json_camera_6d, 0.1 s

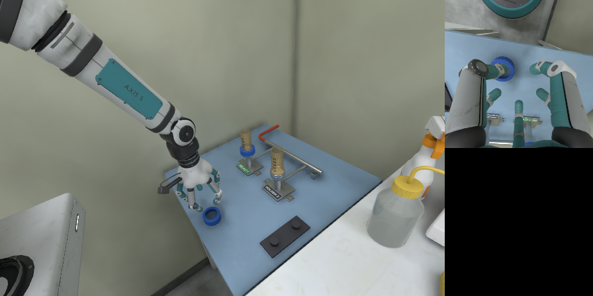R -59 152 643, 20 78 59, 22 -63 75, 72, tips 0 -44 146, 42 -13 146, 26 35 147, -26 36 146, -42 -14 146. Base. Camera 538, -17 -81 -56
{"arm": {"position": [-0.059, 0.152, 0.643], "rotation": [-0.954, 0.023, 0.300, 0.220, -0.626, 0.748], "gripper": 0.072, "thumb": [0.000, -0.044, 0.146], "index": [0.042, -0.013, 0.146], "middle": [0.026, 0.035, 0.147], "ring": [-0.026, 0.036, 0.146], "little": [-0.042, -0.014, 0.146]}, "base": [0.000, 0.000, 0.000]}

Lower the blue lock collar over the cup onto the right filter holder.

{"arm": {"position": [-0.047, 0.171, 0.635], "rotation": [-0.968, 0.048, 0.244, 0.170, -0.587, 0.791], "gripper": 0.072, "thumb": [0.000, -0.043, 0.146], "index": [0.041, -0.013, 0.147], "middle": [0.026, 0.035, 0.147], "ring": [-0.025, 0.035, 0.146], "little": [-0.042, -0.014, 0.146]}, "base": [0.000, 0.000, 0.000]}
